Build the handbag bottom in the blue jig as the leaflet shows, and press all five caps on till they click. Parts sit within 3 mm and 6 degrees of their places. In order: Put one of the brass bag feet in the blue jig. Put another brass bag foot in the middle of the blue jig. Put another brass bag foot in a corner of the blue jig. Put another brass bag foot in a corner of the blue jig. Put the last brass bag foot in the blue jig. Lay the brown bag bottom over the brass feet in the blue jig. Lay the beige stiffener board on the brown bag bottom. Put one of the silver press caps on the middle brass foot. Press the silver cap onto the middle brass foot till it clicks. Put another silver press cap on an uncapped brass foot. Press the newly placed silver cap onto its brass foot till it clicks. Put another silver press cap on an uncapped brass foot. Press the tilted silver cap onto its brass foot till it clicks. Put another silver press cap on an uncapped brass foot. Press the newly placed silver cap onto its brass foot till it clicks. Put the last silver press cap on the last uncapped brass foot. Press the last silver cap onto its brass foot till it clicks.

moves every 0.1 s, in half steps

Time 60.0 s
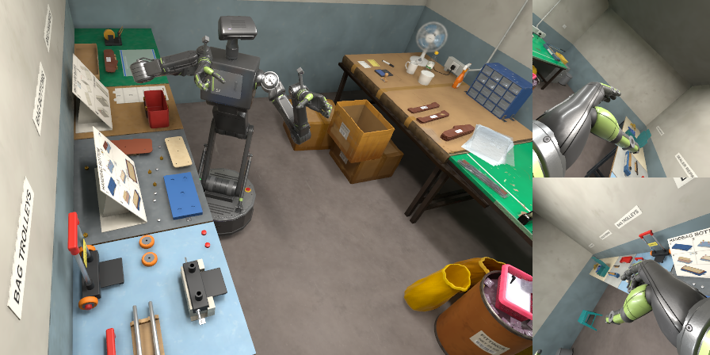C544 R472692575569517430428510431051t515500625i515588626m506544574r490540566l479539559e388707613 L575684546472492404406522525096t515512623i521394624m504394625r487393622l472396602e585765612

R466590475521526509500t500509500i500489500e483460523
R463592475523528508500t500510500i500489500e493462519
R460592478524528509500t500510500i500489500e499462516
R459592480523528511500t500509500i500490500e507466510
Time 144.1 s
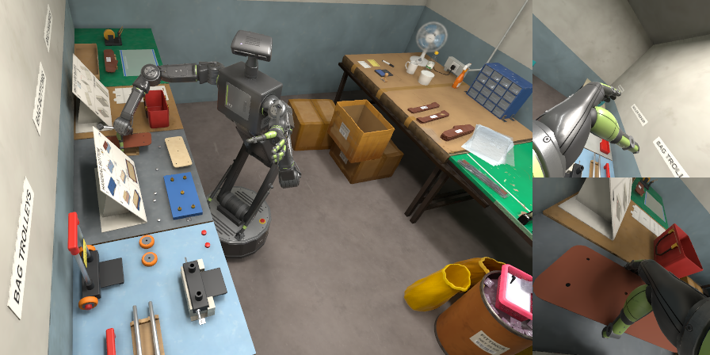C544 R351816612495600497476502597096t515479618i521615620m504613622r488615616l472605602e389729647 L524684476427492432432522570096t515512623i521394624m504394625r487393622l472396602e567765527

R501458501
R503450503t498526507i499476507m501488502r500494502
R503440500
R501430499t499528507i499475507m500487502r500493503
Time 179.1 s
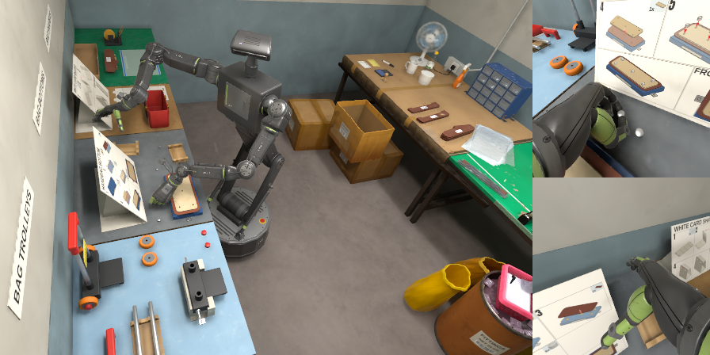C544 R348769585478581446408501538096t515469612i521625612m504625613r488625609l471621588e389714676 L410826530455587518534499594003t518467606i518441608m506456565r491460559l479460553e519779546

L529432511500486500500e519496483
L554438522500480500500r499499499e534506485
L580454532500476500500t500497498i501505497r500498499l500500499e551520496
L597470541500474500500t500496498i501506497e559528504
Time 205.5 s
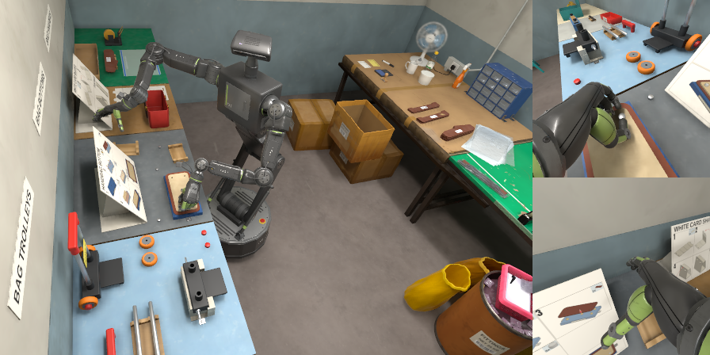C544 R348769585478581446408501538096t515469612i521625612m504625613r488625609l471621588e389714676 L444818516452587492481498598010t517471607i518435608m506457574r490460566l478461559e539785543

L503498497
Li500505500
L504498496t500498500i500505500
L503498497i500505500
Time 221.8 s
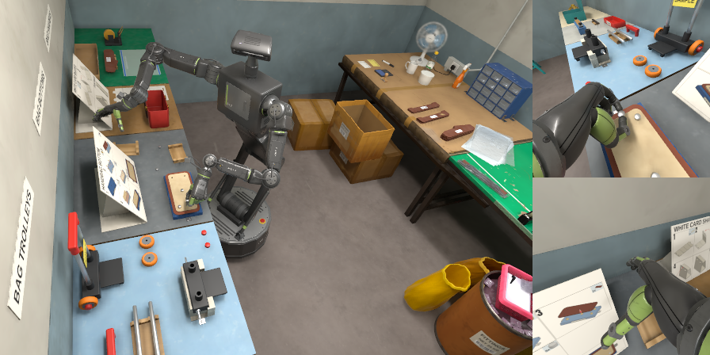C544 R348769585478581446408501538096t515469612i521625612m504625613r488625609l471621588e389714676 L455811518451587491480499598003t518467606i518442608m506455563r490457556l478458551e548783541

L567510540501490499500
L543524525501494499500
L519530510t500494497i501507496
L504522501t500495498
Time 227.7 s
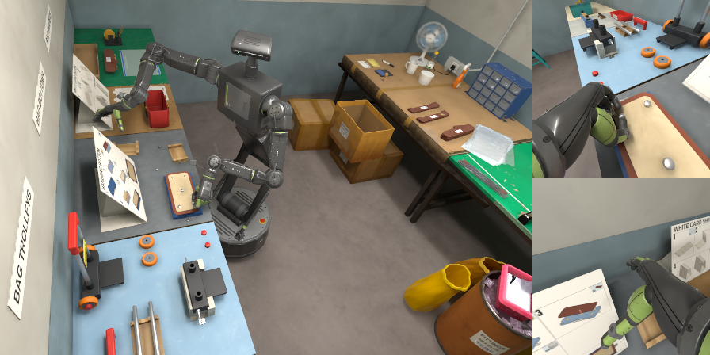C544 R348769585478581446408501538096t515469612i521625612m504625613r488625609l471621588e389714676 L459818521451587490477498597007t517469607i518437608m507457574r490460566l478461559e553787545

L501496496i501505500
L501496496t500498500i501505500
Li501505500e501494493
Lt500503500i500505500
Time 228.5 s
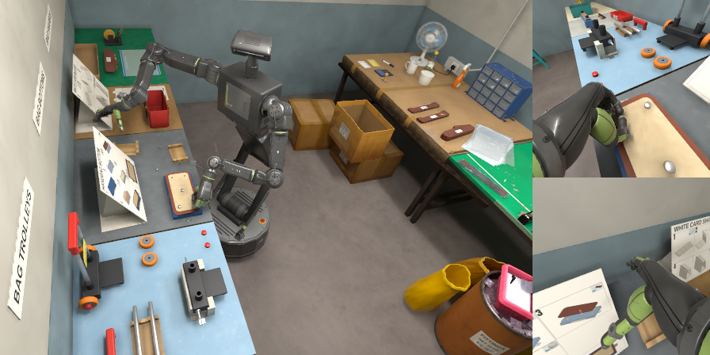C544 R348769585478581446408501538096t515469612i521625612m504625613r488625609l471621588e389714676 L459818521451587490477498597001t517468606i519447608m507457574r490460566l478461559e553786544

L504508501t500495500i500502500m499500500r500500501l501500500
L504510501t501500500i500501500r500500501
L503514503t500499500i500503499m500500499r500500499l500500499
L503518506t500499499m500500497r500500497l500500498
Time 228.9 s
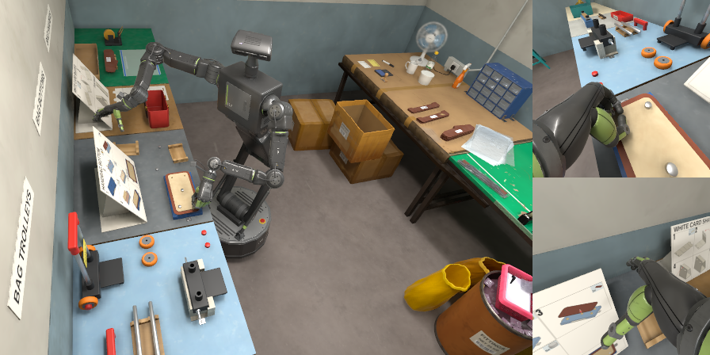C544 R348769585478581446408501538096t515469612i521625612m504625613r488625609l471621588e389714676 L459819520450586489476499597000t519465604i519447607m506457573r490460566l479461559e553787545

L503520506t499497500i501505498
L503524506t499497500i501506498m500500497r500500497l500500497
L503526506m500500497r500500497
L504528507t499498501i501504500m500500497l501499498
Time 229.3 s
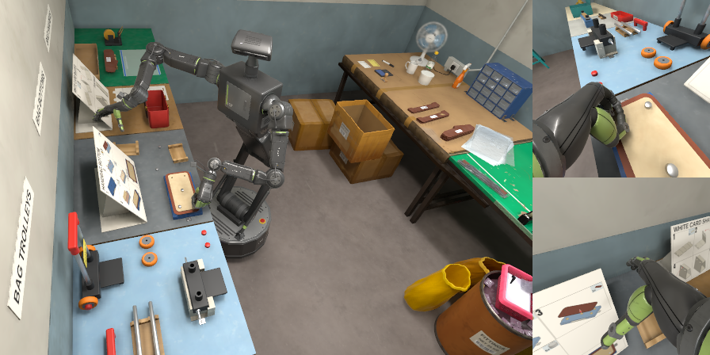C544 R348769585478581446408501538096t515469612i521625612m504625613r488625609l471621588e389714676 L459820520450586489476499597000t519462603i520450605m506457569r490460562l479461555e553787545

L504530507i501505499m500500497r500500497l501499498
L504530507t499497501m500500497l501499498
hold
Lt498497501m500500497r500499497l500500498
hold
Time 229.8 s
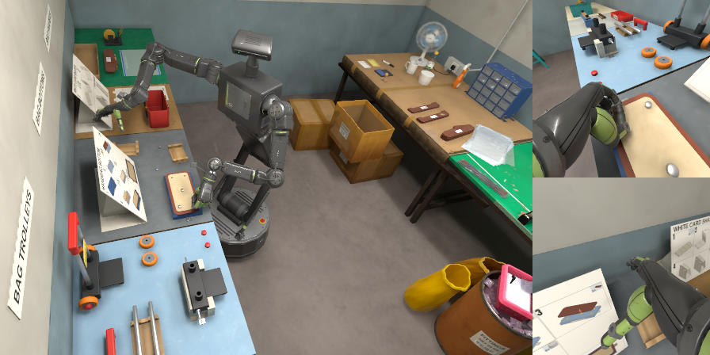C544 R348769586478581446408501538096t515469612i521625612m504625613r488625609l471621588e389714675 L459820520449586489476499597000t520461602i521450605m506457566r490460559l479459553e554787545

L504528507
L503518506m500499498r499499499l500499499
L502510507
L502502507
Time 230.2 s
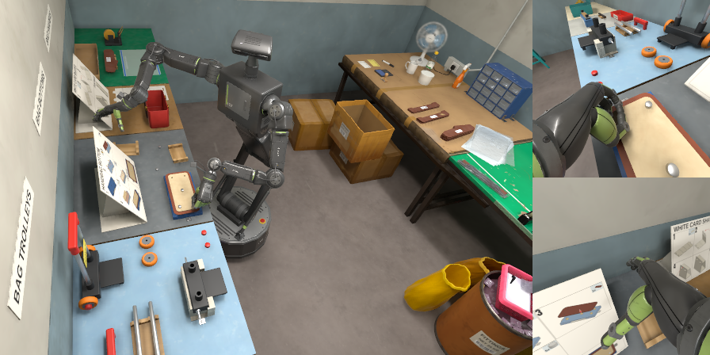C544 R348769585478581446408501538096t515469612i521625612m504625613r488625609l471621588e389714675 L459820520450586489476498597000t520461603i521450605m506456563r490459557l478459551e553787545

L502496507i500506498m500499500r500499499
L500496506t499497499
Lt500496499i500506497r500498499
Lt500496499i499505498
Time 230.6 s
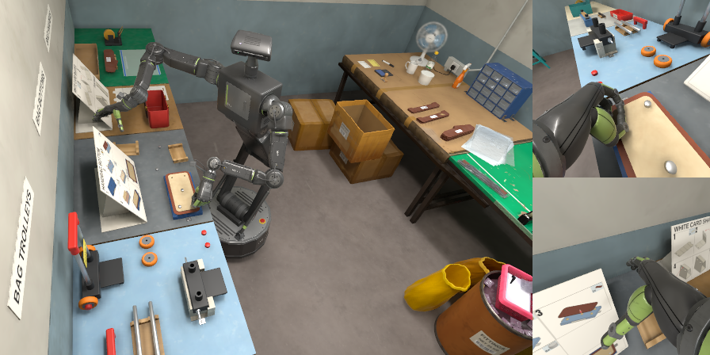C544 R348769585478581446408501538096t515469612i521625612m504625613r488625609l471621588e389714676 L458819521451587490477498597000t519461604i522451606m506455563r490458556l478458551e553787545

Lt500495498i499505497
Lt500494498
hold
Li501506496
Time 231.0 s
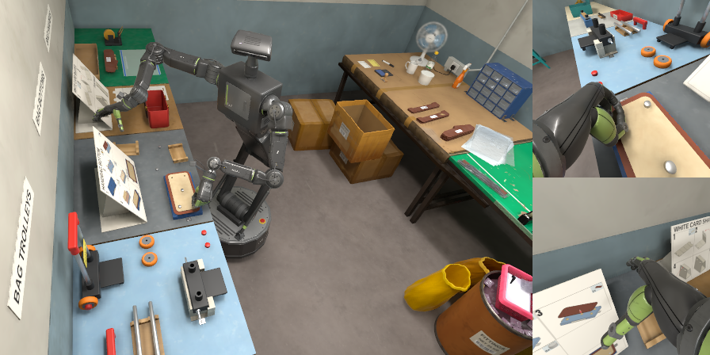C544 R348769585478581446408501538096t515469612i521625612m504625613r488625609l471621588e389714676 L458819521451587490477498597000t518461605i520450607m506455563r490457556l478458551e553787545

L503498500
hold
hold
hold
hold
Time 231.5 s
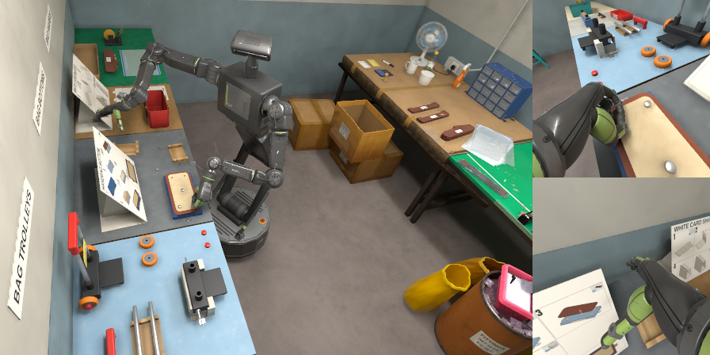C544 R348769585478581446408501538096t515469612i521625612m504625613r488625609l471621588e389714676 L458819521451587490477498597000t518460605i521450607m506455563r490457556l478458551e553787545

L503494500t500496498i500505497
L503492500t500501499i500499498m500501503r500502502l500500501
Lt499508501i498490500m500500506r500501504l501502506
Lt499512503i497484501m500501510r500502509l501502505
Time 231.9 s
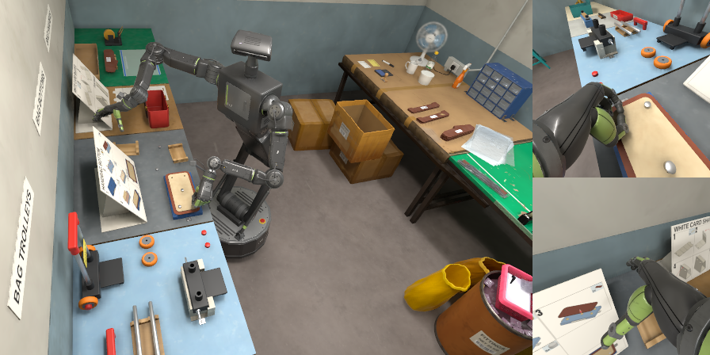C544 R348769585478581446408501538096t515469612i521625612m504625613r488625609l471621588e389714676 L459818521451587490477498597000t518464605i520445606m506456567r490458559l479460554e553787545

Li497485502m500501508l500501503
L501498501t500506501r500501505l500500502
L500502503i499497500m500500502l500500502
L501506504t500500499r500500501
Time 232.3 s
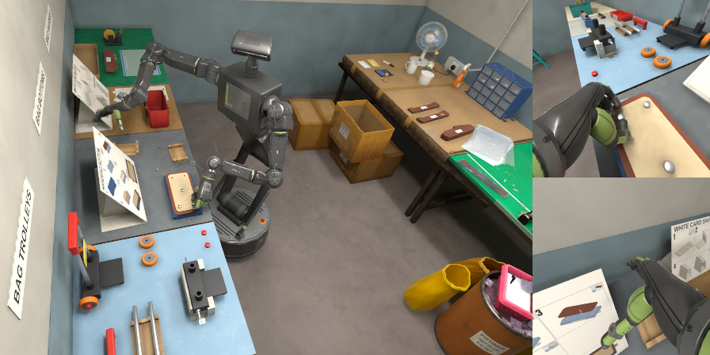C544 R348769585478581446408501538096t515469612i521625612m504625613r488625609l471621588e389714676 L458819521451587490477498597012t517473607i518433608m506457574r490459565l478460558e553787545

L502508507i500501500l500500502
L500506506i500501500
L501504504
L503504503
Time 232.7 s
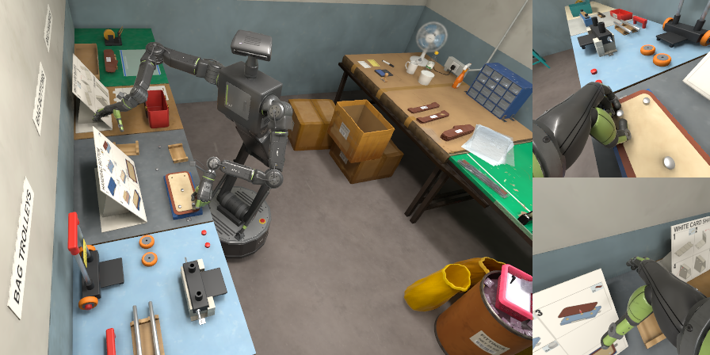C544 R348769585478581446408501538096t515469612i521625612m504625613r488625609l471621588e389714676 L458820522451587490477498597012t517472606i518434608m506456574r490459566l478460559e553788546

Ll501501501
hold
hold
L504500496t500495500i500505500
L506502494
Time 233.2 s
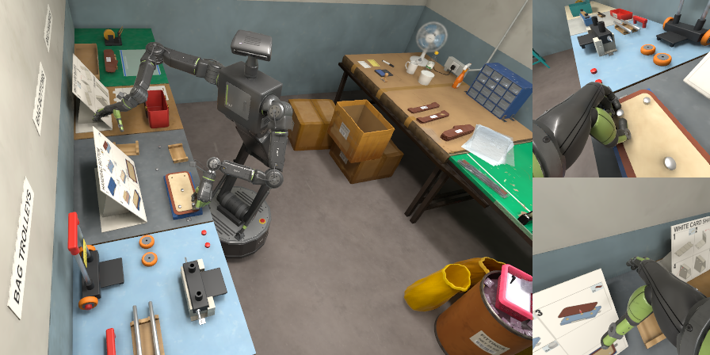C544 R348769585478581446408501538096t515469612i521625612m504625613r488625609l471621588e389714676 L458821522451587490477498597009t517470606i518436608m506456574r490459566l479461560e553788546

Li500505500
Li501505500
Lt500499500i501505500
L503498500t500502500i500501499
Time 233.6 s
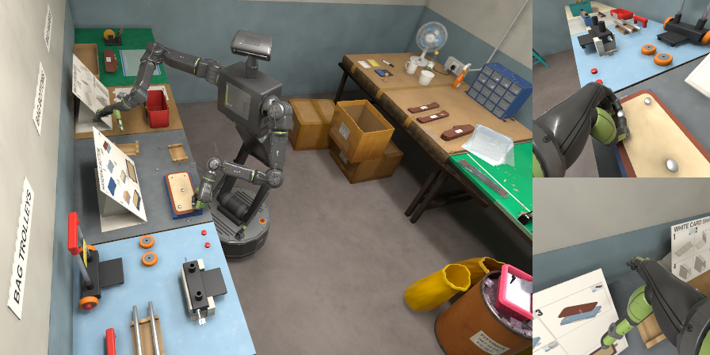C544 R348769585478581446408501538096t515469612i521625612m504625613r488625609l471621588e389714676 L459821521451587490476498597004t517468607i518441609m506456574r490459566l479461560e553788546

Lt500500499i500502498m500500499l500500499
Lt501497498i501504497m500500497r500500497l500500497
L501496501t501495497i501506497l501500497
L501492501t501496498m500500497r500500497
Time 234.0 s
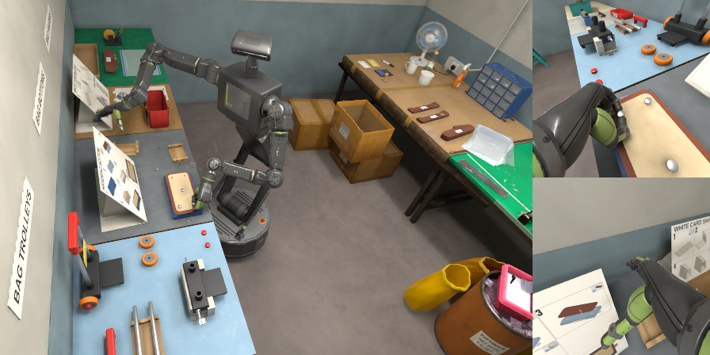C544 R348769585478581446408501538096t515469612i521625612m504625613r488625609l471621588e389714676 L459821521451587490477498597003t518467606i518441608m506456571r490459563l479461557e553788546

L501488501t500495498i501507497m500500497r500500497l501499497
L503488500m500500497
Lm500500497r500500497
L503496500i501507497m500500497r500500497l500500498
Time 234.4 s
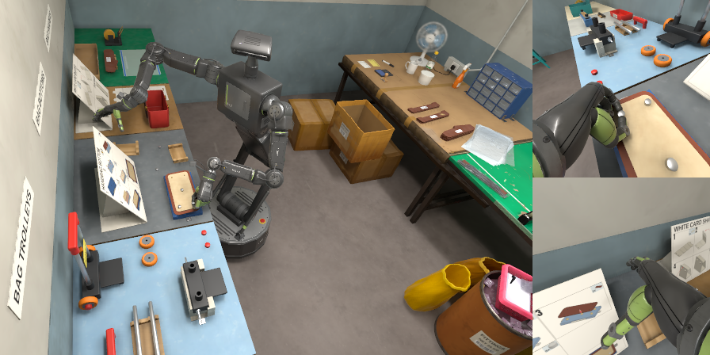C544 R348769585478581446408501538096t515469612i521625612m504625613r488625609l471621588e389714676 L458820521451587490477498597003t518467606i518441608m506456568r490459560l479460555e553788546

Lm500500497l500500498
hold
Lm500500497r500499498l500499498
hold
hold
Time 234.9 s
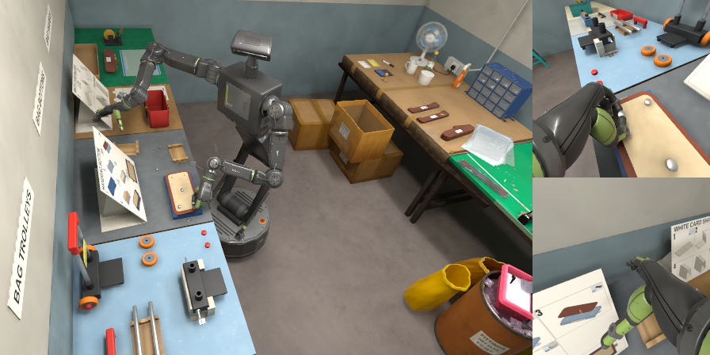C544 R348769585478581446408501538096t515469612i521625612m504625613r488625609l471621588e389714676 L458820521451587490477498597002t518467606i518442608m506456564r490459557l479460552e553788546

L503500500m500499499r499499499l500499499
L503504500
L503504500
L501504501i501507496r500499499
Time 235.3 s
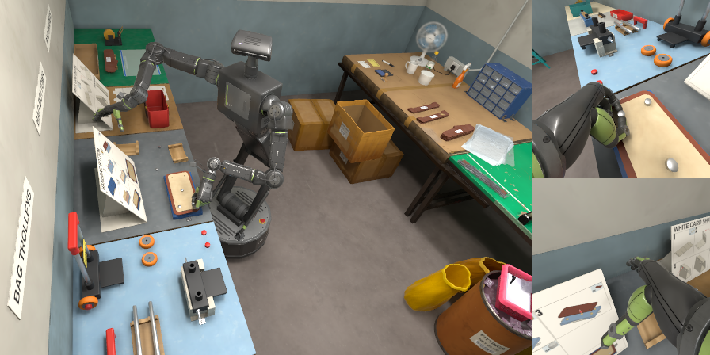C544 R348769585478581446408501538096t515469612i521625612m504625613r488625609l471621588e389714676 L458820521451587490477498597003t518466606i518442608m506455563r490458557l478459551e553788546

hold
L503502503
hold
hold
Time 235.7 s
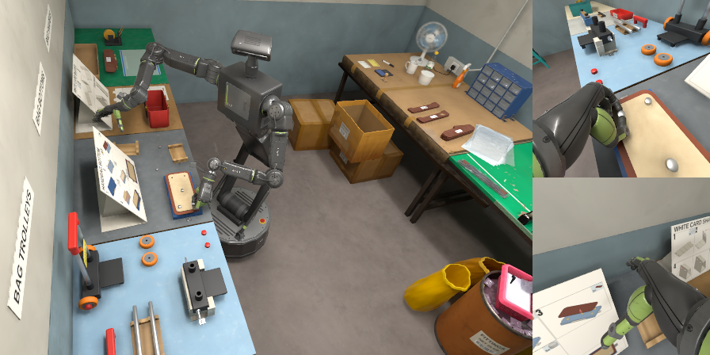C544 R348769585478581446408501538096t515469612i521625612m504625613r488625609l471621588e389714676 L459821521451587490477498597003t518466606i518441608m506455563r490457556l478459551e553788546

Lt500497499i501506497
L501498501t500499500i500502499
Lt500501500i500499500
Lt500504501i500497500
Lt500506501i499495500
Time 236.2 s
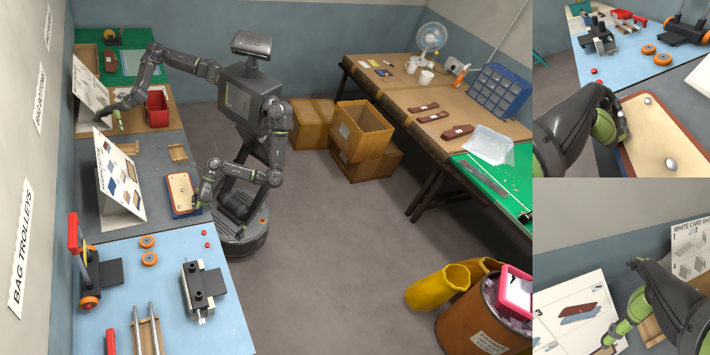C544 R348769585478581446408501538096t515469612i521625612m504625613r488625609l471621588e389714676 L458821521451587490477498597007t518469607i518439608m506455563r490457556l478459551e553788546

Lt500508500i499492499m500501505r500500503l500500503
Lt500503499m500502507r500501504l500501503
Li500497499m500501509r500502507l501502506
Lr500501504l500501504
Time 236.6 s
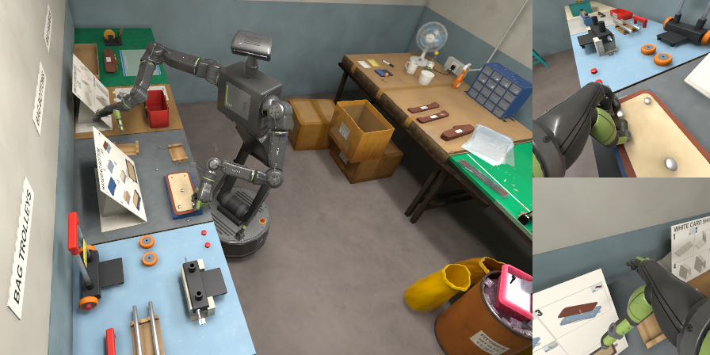C544 R348769585478581446408501538096t515469612i521625612m504625613r488625609l471621588e389714676 L458821521451587490477498597014t518473606i517432607m506457571r490459561l478460555e553788546

L503496500m500499504r500499504l500500503
Lr500500502l500500502
Lm500500502r500500502
L503494500
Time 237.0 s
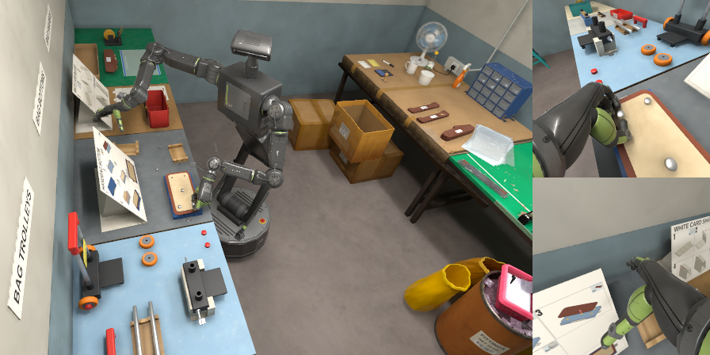C544 R348769585478581446408501538096t515469612i521625612m504625613r488625609l471621588e389714676 L458821521451587490477498597013t518473606i517433607m506456574r490459564l478460558e553788546

L508478500r500501501l501500501
L518458495r500501501
L538446481499494501500e524482478
L553440462499488504500r500500501l500501501e533476474
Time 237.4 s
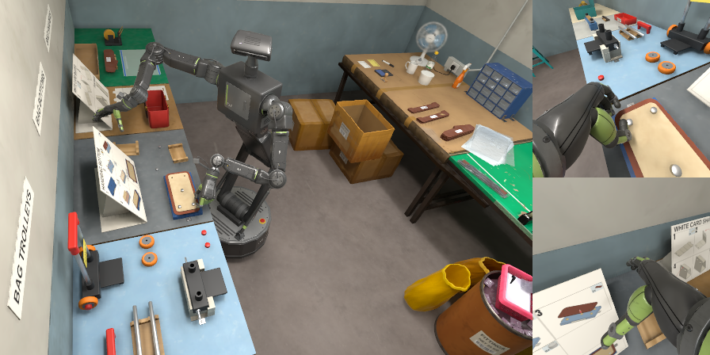C544 R348769585478581446408501538096t515469612i521625612m504625613r488625609l471621588e389714676 L464812518451586488474499596013t518473606i517433607m506457574r490460565l479460559e556786544

L564444445499486504500e545472474
L569452436499486504500e552470478
L571460432497486503500e553470482
L571462432497484503500e552468483
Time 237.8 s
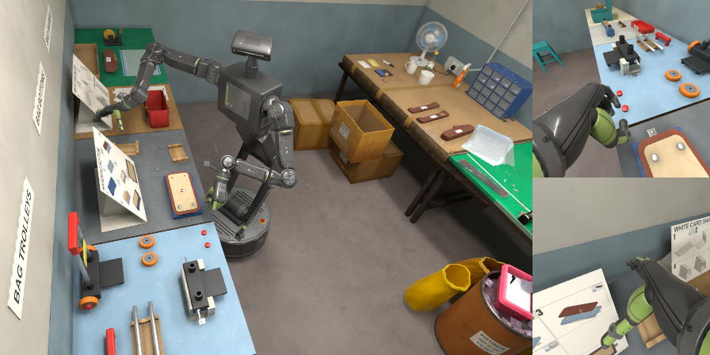C544 R348769585478581446408501538096t515469612i521625612m504625613r488625609l471621588e389714676 L478802504450585481464499593013t518473606i517433607m506457574r490460566l479461560e567779539

L571462432499484504500
L572460431499484504500
L572460431497484503500
L571460432497484503500e542462488
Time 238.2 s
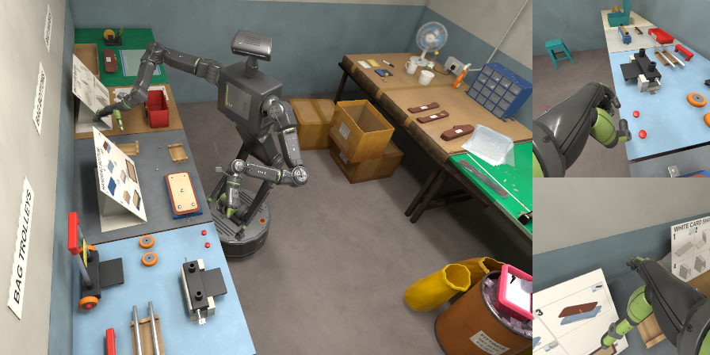C544 R348769585478581446408501538096t515469612i521625612m504625613r488625609l471621588e389714676 L493794488451583474453499588013t518473606i517433607m506457574r490460566l479461560e578772536

L567464436499484504500e538462489
L562466441499484504500e532466492
L550472454499488501500e524474495
L535478467499492501500e515480495
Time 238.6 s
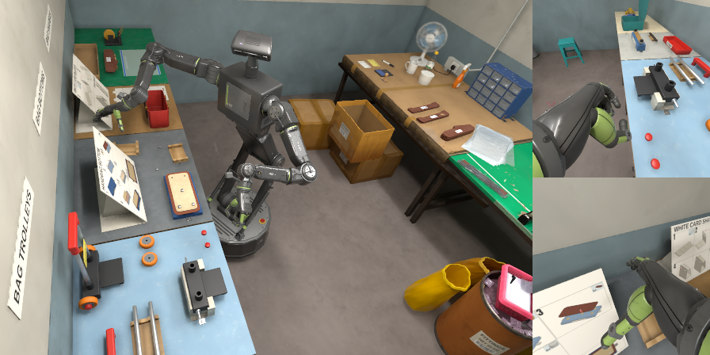C544 R348769585478581446408501538096t515469612i521625612m504625613r488625609l471621588e389714676 L505788476452582469444498583013t518473606i517433607m506457574r490460566l479461560e586764535

L518488484e507490498
hold
L501498501
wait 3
L500498503
hold
hold
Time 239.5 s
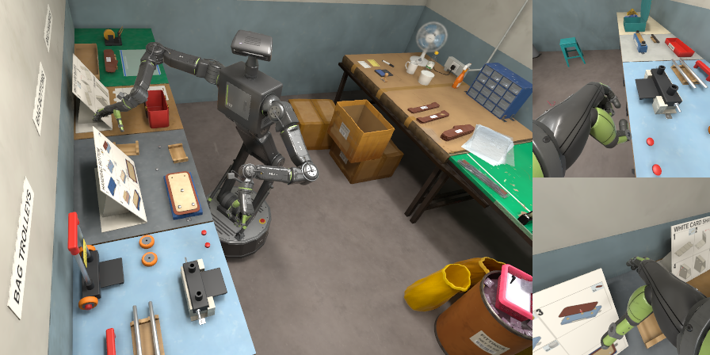C544 R348769585478581446408501538096t515469612i521625612m504625613r488625609l471621588e389714676 L506787475452582468443499582013t518473606i517433607m506457574r490460566l479461560e587763535

hold
Ri500499501m500498501
Rt500504503i498495504m499485503r500491504l500499502
Rt500510508i496488509m500444497r499456507l501479514
Rt499516510i495484510m501428477r501423483l505440513
Rt502515508i496485508m502440463r502428460l508423485
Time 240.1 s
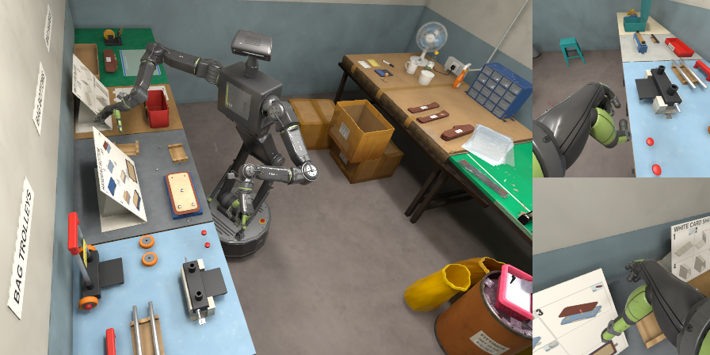C544 R348769585478581446408501538096t515477619i517615620m504574611r487581615l472597603e389714676 L506787475452582468443499582013t518473606i517433607m506457574r490460566l479461560e587763534

Rt500510504m502471468r503459453l507441461
Rl504475459
Rm501498493r501499489
Rm500498494r500500496
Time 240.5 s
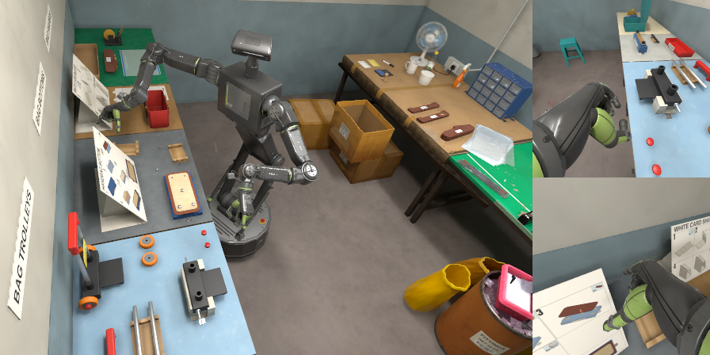C544 R348769585478581446408501538073t515487623i515606624m506545579r490540568l479538563e389714676 L506787475452582468443499582013t518473606i517433607m506457574r490460566l479461560e587763534

R510502510500502500500t500516502i500489502m500499496r500500498l500501497
R526514522501506499500t500517500
R543528536501510499500t500515498i500487501
R558542547504512499500t500510492i500489493
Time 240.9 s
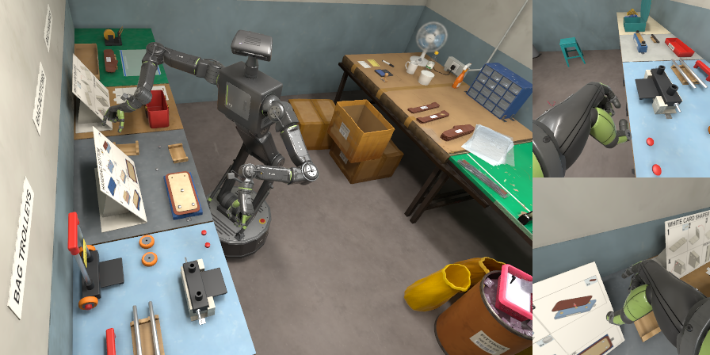C544 R353773589477582447409501542050t515504623i515594626m506544575r490540566l478539560e389716678 L506787475452582468443498582013t518473606i517433607m506457574r490460566l479461560e587763534

R566550555506514497500t501512484i500490489
R570554557504516496500i501489483
R570554557503516497500t501511490i501490488
R569556558504516499500t501511496i501489493e499516496
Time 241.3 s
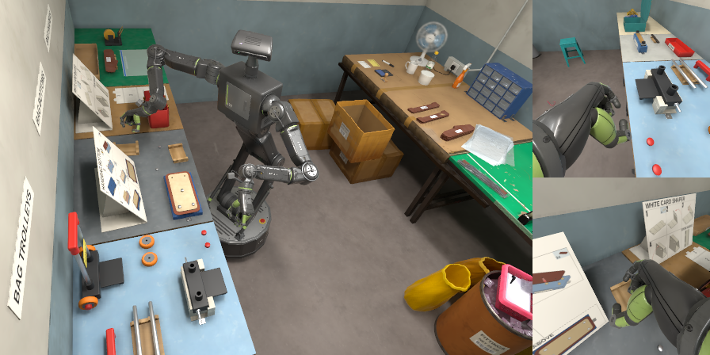C544 R368784601473584453415501552030t516516608i516578610m506544575r490540566l478539560e389720680 L506787475452582468443499582013t518473606i517433607m506457574r490460566l479461560e587763534

R570556557506516497500i501490498
R570554557504516496500t500503499i500494499
R572554558504518496500i501495500
R570554557504518496500
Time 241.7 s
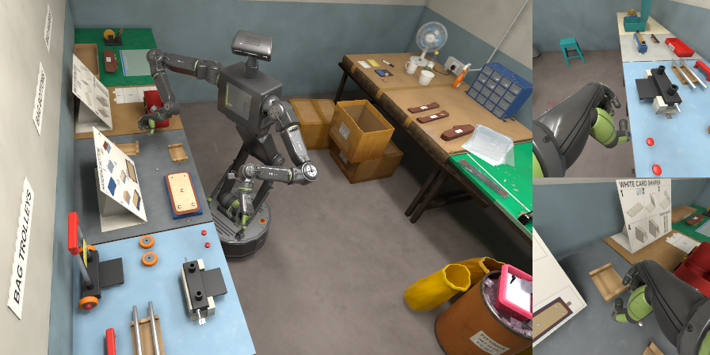C544 R383797614469586459422501563017t517524606i517569608m506544575r490540566l478539560e389725678 L506787475452582468443499582013t518473606i517433607m506457574r490460566l479461560e587763534

R570556557504516496500t500501500i500498500
R569556558506514497500t501502500e499540469
R563558553506514497500t501504499i501495498m500500499r500500499l501500499e501544465
R552562541503514497500t500502500i500499500r500501500l501500500e502546463
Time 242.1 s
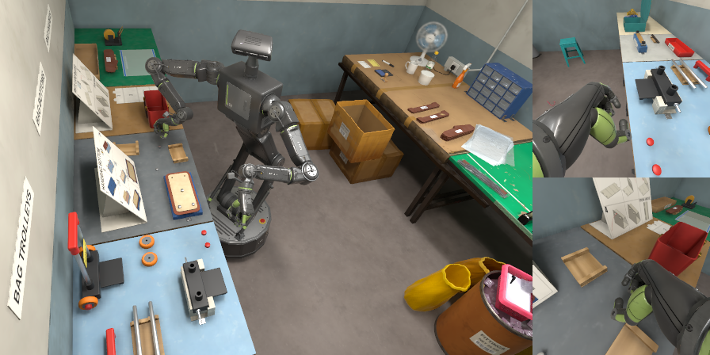C544 R398810626467588466430501571015t517526606i517566607m506544574r490540566l478539560e388734672 L506787475452582468443499582013t518473606i517433607m506457574r490460566l479461560e587763534

R533560526503512497500t500505498i501495498m500500498r500500499l501500499
R512548511t500500501i499503501m500500501r500500501l500500501
R500530500m500500501
R500512500t500498501
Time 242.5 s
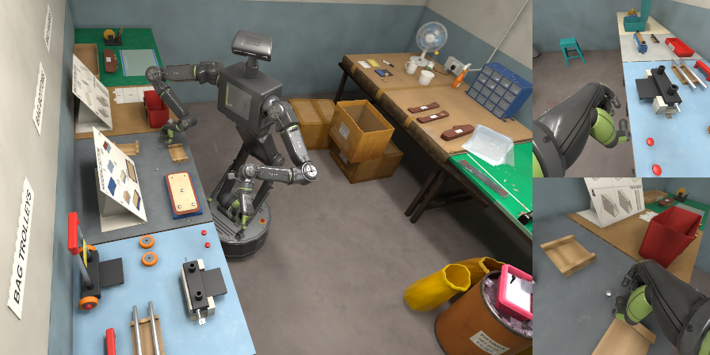C544 R401821629466589469434501575012t517528606i517566607m506544574r490540566l479539560e389741666 L506787475452582468443498582013t518473606i517433607m506457574r490460566l479461560e587763534

hold
hold
Rr500500499
hold
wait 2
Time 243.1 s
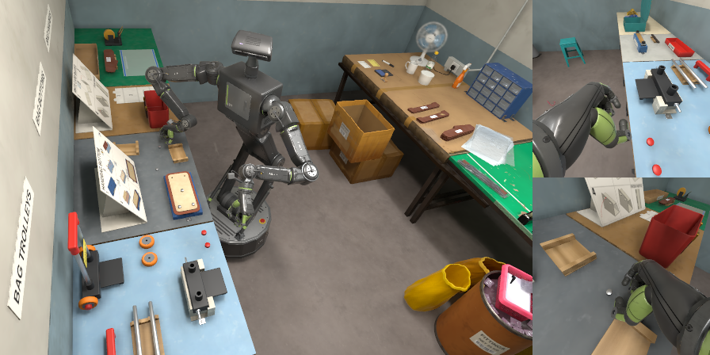C544 R402821629466589469433501575014t517527606i517567608m506544574r490540566l479539560e389741666 L506787475452582468443499582013t518473606i517433607m506457574r490460566l479461560e587763534

R489512495
R479526491
R476532488 L500498503
R477532489499498501500
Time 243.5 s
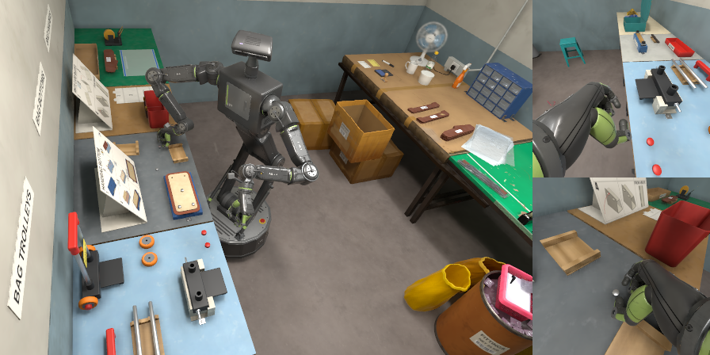C544 R397827626466589469433501575014t517527606i517567608m506544574r490540566l479539560e390743665 L506787475452582468443498582013t518473606i517433607m506457574r490460566l479461560e587763534

R483530492
R491524495
R499512499
hold
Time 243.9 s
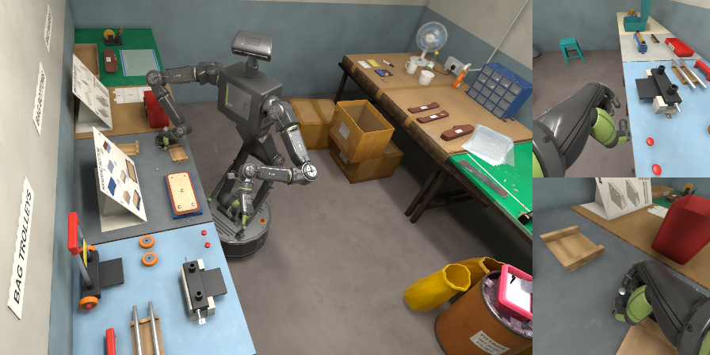C544 R395831625466588468433501574014t517527606i517567608m506544574r490540566l479539560e390745664 L506787475452582468443498582013t518473606i517433607m506457574r490460566l479461560e587763534

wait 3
Rt500505500i500495500
hold
Ri500495500
Ri500495500
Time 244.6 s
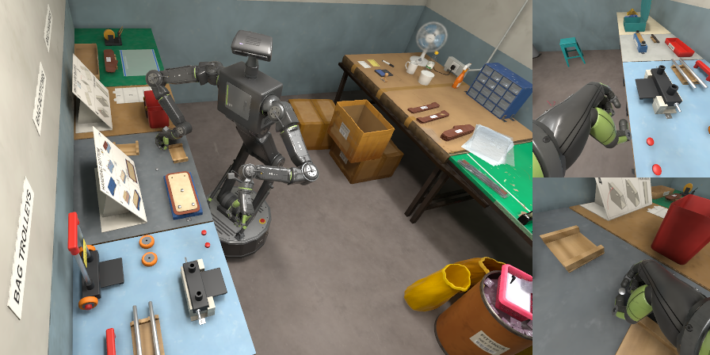C544 R395831625466588468433501574007t517531606i518563608m506544574r490540566l479539560e390745664 L506787475452582468443498582013t518473606i517433607m506457574r490460566l479461560e587763534

Rt500501500i501495500
Rt500497500i501495500
Rt500498500i500499500
Rt500502499i500498498m500500499l500500499
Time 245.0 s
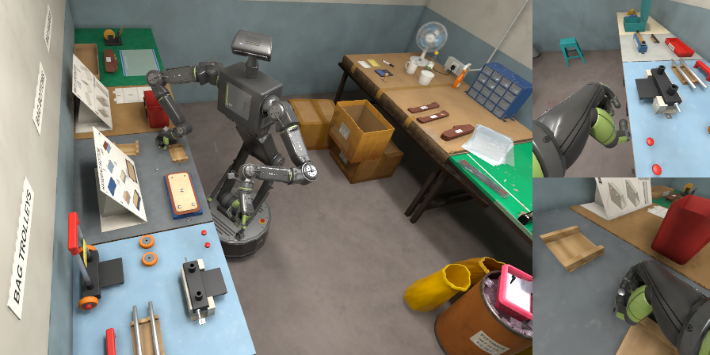C544 R395831625466588468433501574006t517530606i518559608m506544574r490540566l479539560e390745664 L506787475452582468443498582013t518473606i517433607m506457574r490460566l479461560e587763534

Rt501507498i501495497m500500497r500500497l500500497
Rt501509497i501492496l501500497
Rt501507497m500500497r500500497
Rt500507497m500500497r500500497l501501498
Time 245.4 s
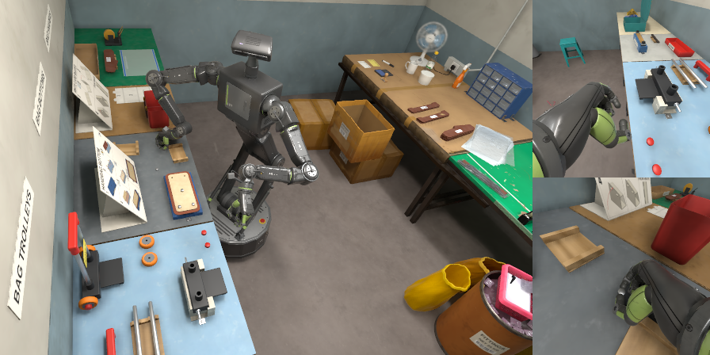C544 R395831625466588468433501574003t518533606i518558608m506544571r490540563l479539557e390745664 L506787475452582468443498582013t518473606i517433607m506457574r490460566l479461560e587763534

Ri502492496m500500497l501500498
Rm500500497r500500497l500500498
Rm500500497r500500497l500500498
R500488500
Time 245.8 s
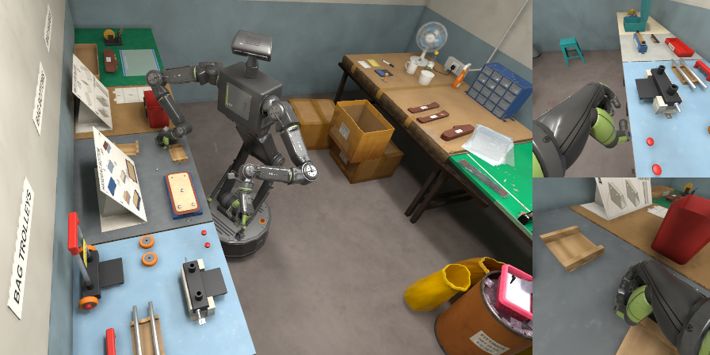C544 R395831625466588468433501574003t518533606i519558608m506544568r490540560l479540555e390745664 L506787475452582468443498582013t518473606i517433607m506457574r490460566l479461560e587763534

R501470496m500500497r500501497l500501498
R511458480500494500500
R525458457500484500500t501506497m500500497l500501498
R534464436500476500500
